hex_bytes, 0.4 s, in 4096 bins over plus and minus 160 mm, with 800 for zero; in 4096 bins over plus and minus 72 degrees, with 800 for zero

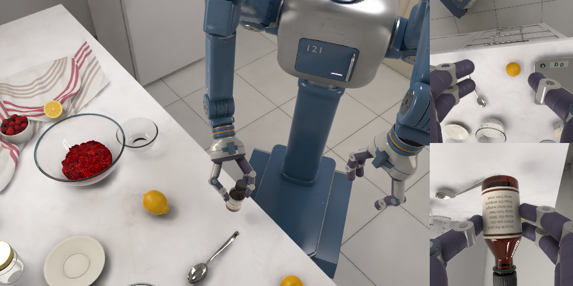R 49 895 588, 18 62 -77, 94 11 32, 34, tips 0 -25 145, 12 25 146, -12 26 146. L 303 684 463, -12 99 5, 45 10 -89, 58, tips 0 38 146, 12 -37 146, -12 -37 146. Camera 1887, 0 76 65, 100 0 0

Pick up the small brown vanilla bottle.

543702B137BF8B96EBD9C80080080080080080080080080043E6F8A9688F7618D68B7800800800800800800800800800
